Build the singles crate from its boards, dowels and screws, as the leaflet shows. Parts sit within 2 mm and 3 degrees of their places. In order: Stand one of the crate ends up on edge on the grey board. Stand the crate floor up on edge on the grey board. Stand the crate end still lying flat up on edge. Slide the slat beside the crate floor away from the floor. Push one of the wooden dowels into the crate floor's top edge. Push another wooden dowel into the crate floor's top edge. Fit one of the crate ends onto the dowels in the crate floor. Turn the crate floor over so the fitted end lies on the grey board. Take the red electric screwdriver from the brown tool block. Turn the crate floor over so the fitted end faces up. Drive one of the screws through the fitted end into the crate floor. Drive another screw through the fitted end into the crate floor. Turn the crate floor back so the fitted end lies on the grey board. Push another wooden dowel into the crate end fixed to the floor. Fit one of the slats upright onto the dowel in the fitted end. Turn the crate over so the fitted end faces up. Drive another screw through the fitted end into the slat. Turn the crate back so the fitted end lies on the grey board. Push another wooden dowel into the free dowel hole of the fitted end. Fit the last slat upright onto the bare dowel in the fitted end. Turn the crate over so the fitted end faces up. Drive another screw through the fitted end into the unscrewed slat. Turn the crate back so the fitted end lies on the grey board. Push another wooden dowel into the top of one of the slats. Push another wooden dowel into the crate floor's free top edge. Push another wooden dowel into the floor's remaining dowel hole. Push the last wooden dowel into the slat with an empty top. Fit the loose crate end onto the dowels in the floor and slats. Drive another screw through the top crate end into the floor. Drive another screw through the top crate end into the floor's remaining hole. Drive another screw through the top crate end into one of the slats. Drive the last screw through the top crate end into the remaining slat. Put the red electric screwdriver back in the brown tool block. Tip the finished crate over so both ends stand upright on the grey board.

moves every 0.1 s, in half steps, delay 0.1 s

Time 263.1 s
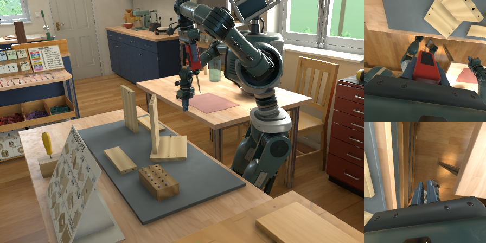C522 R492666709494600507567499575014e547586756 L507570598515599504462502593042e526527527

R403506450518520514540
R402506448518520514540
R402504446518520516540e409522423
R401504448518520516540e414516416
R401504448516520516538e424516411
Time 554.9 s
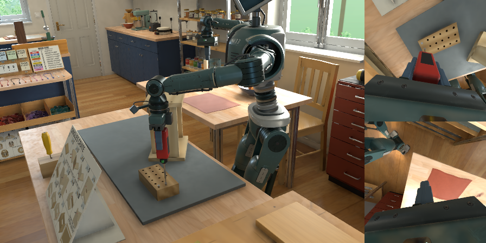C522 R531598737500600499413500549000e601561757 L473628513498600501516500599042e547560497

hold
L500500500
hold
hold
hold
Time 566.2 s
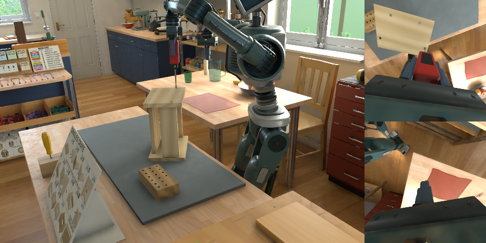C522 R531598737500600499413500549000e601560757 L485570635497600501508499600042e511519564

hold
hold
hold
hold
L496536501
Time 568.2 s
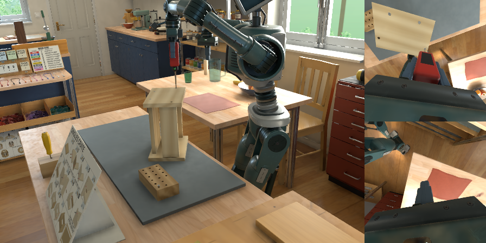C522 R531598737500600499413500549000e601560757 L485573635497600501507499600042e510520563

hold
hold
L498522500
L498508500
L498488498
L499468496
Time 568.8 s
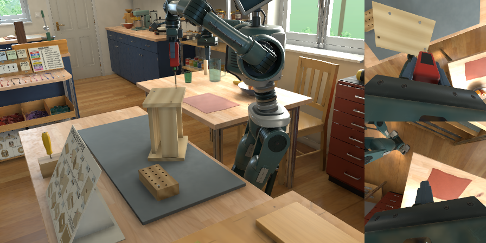C522 R531598737500600499413500549000e601561757 L485573635498600501507499600042e510520563

L498454488
L496460472
L489468443
L483474417
L483478401500502498500
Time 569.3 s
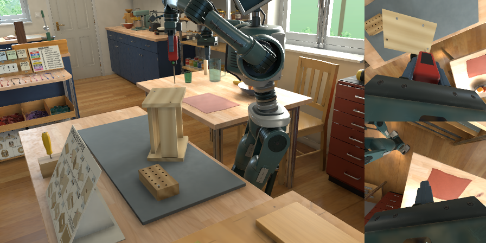C522 R531598737500600499413500549000e601561757 L483564629497600500511500599042e512518559

L484484395
L484490395e524510422
L482496393498500500500e527514426
L482502395498502500500e525520430
L482512395e525526432
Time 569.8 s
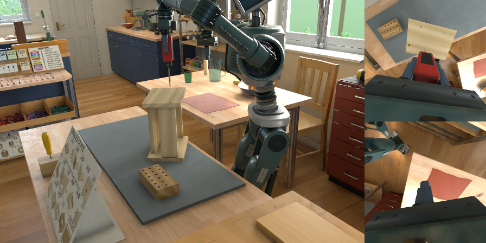C522 R531598737500600499413501549000e601560757 L478561598497600500512500599042e519522534

L484520395
L487526397
L487534401498502500500
L485540403
L488546405
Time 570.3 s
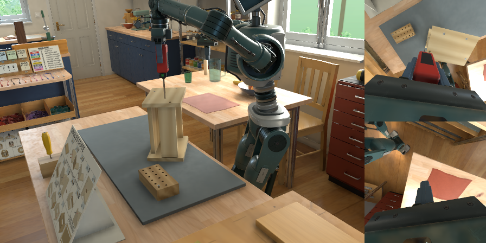C522 R531598737500600499413501549000e601560757 L474567574497600500514501599042e525530520

L488550407500500498500
L490556410e529538460
L491560414500502500500e530536464
L491564416e532538466
L491568418e526540470
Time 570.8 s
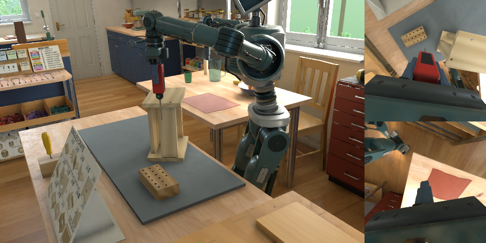C522 R531598737500600499413501549000e601560757 L471581549498600500515501599042e533541508

L492568420e529538472
L494570422e525536477
L494572422500502500500e522534481
L494574424e522532483
L494574426e515526488
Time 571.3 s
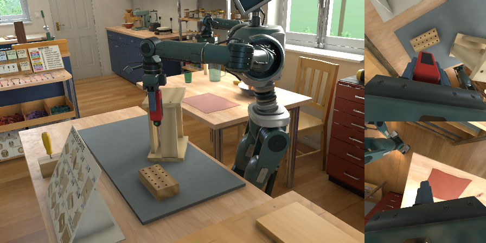C522 R531598737500600499413500549000e601560757 L468600528498600500516500599042e540551501

L495574428
L496570438
L496564450500500502500
L498548470
L498532486
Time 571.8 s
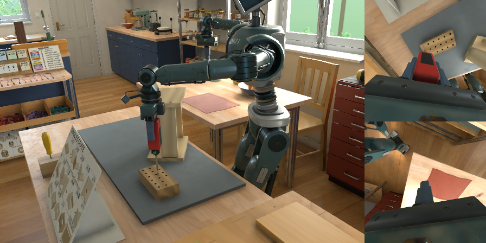C522 R531598737500600499413500549000e601560757 L467621510497600500516500599042e542558498

L499512496
L500502500
hold
hold
L501500504
L501506508
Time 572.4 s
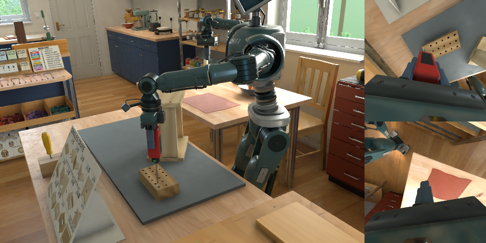C522 R531598737500600499413500549000e601560757 L467624508497600500516500599042e542559498

L503508508
L502508504
L500506500
L500506500
L500506500
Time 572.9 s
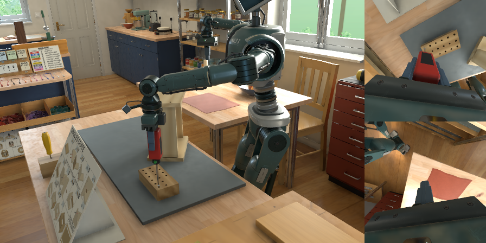C522 R531598737500600499413500549000e601560757 L467627510497600500516500599042e542559498

L500506500
L500508500
hold
hold
L502506498
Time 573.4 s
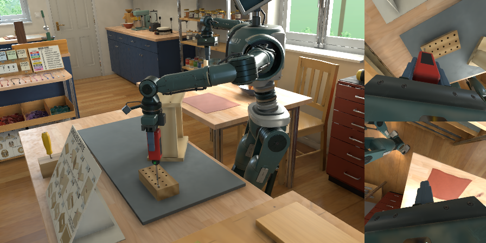C522 R531598737500600499413500549000e601560757 L467627510497600500516500599042e542559499

hold
hold
hold
hold
hold
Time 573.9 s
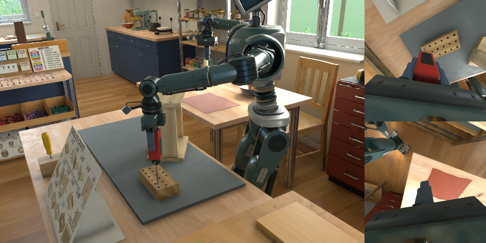C522 R531598737500600499413500549000e601560757 L467627510497600501516500599042e542560499

hold
hold
hold
hold
hold
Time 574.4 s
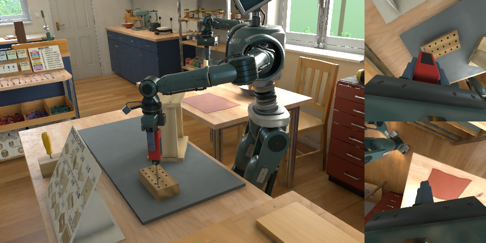C522 R531598737500600499413500549000e601560757 L467627510497600500516500599042e542560499

L501506496
L501506494
L503506492
hold
L506506497
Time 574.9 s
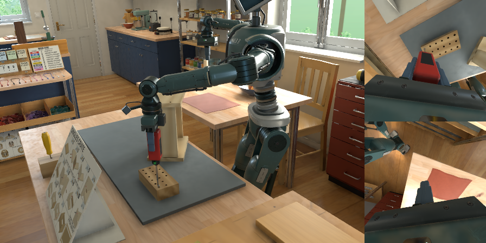C522 R531598737500600499413500549000e601560757 L467627509497600501516500599042e542560498

L506506499
L504506501
L502506502
L500506502
L496504501
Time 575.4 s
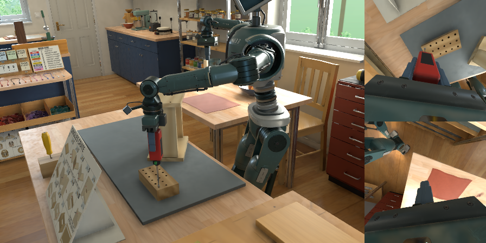C522 R531598737500600499413500549000e601560757 L467628509497600500516500599042e543560498

hold
L498502496
L499504496
L502504498
hold
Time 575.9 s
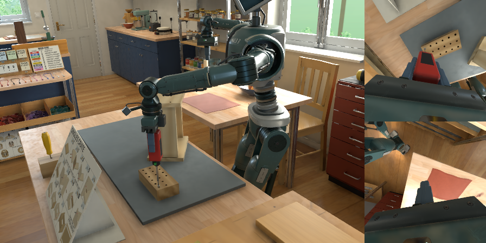C522 R531598737500600499413500549000e601560757 L467628509497600501516500599042e542560499

hold
hold
L500506500
hold
hold
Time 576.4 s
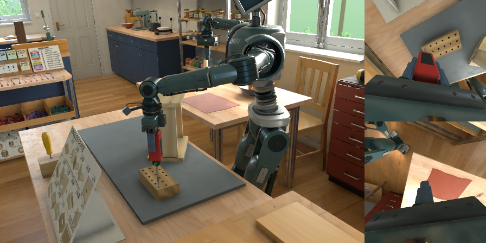C522 R531598737500600499413500549000e601560757 L467628509497600500516500599042e542560498

hold
hold
hold
L502504500
L502502500
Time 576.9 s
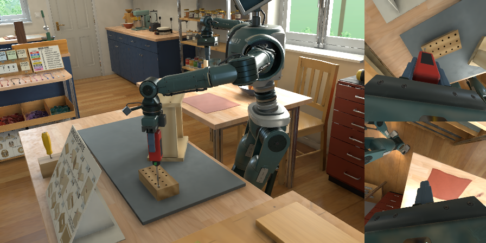C522 R531598737500600499413500549000e601560757 L467628509497600500516500599042e542560498

hold
L500502498
hold
hold
hold
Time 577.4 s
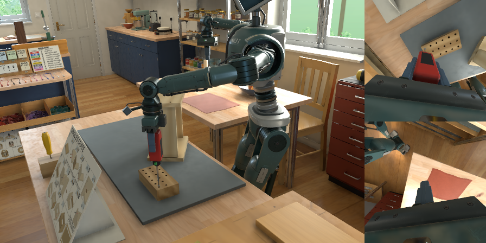C522 R531598737500600499413500549000e601560757 L467628509497600500516500599042e542560498

L500500500
L500496500
L500490500
L498484500
L498476500500500500500
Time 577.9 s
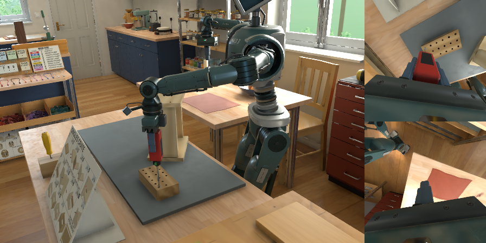C522 R531598737500600499413500549000e601560757 L467627509497600500516500599042e543560498

L500472500
L500468500
L500464500
L500458500
L502456502
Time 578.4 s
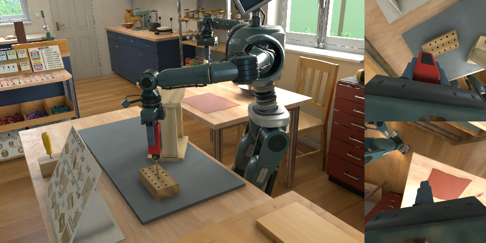C522 R531598737500600499413500549000e601560757 L467620509497600500516500599042e543558498

L501456508
L502458514
L503464522
L503474524
L502486516
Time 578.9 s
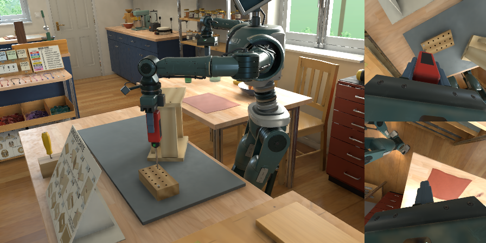C522 R531598737500600499413500549000e601560757 L468610512497600500516500599042e543556498

hold
hold
hold
L499508492
L496518484
L495526480
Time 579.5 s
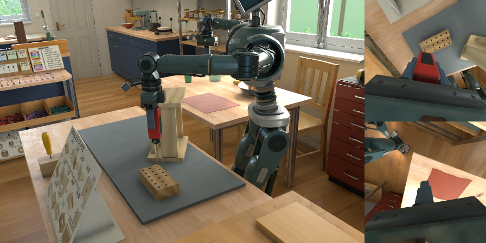C522 R531598737500600499413500549000e601560757 L468609513497600500516500599042e543556498

L496524482
L498514488
hold
hold
hold
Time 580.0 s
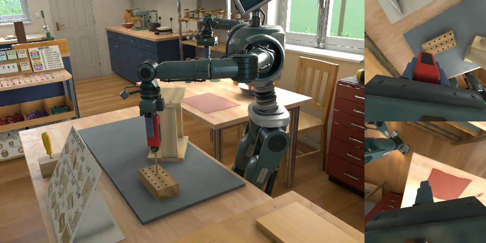C522 R531598737500600499413500549000e601560757 L467614509497600500516500599042e543557498

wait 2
L500500500
L500502500
hold
L500500502
L500500502
hold
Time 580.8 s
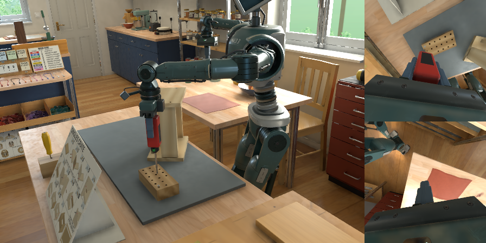C522 R531598737500600499413500549000e601560757 L467615509497600500516500599042e543558498

hold
hold
L502508500
L502522500
L502532500
L500534500
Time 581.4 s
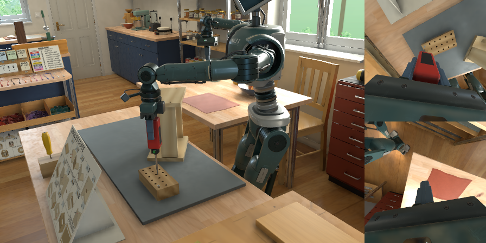C522 R531598737500600499413500549000e601560757 L467617509497600500516500599042e543558498

L500532500
L500526500
L500514500
hold
hold
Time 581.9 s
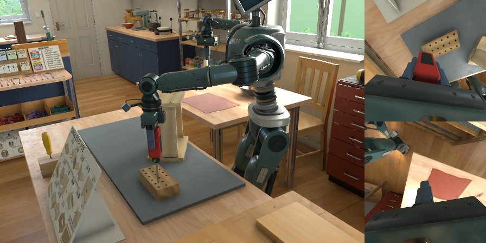C522 R531598737500600499413500549000e601560757 L467625509497600500516500599042e542560498

hold
L500498500
L500502500
L500506500
L500506502
L500506502
L500506500
